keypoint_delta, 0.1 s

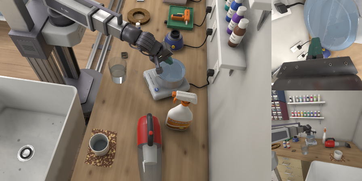R 164 787 675, 65 75 10, -74 66 -12, 0. Camera 944, 0 84 54, 100 0 0

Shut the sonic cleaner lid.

R483493532547442514501507505
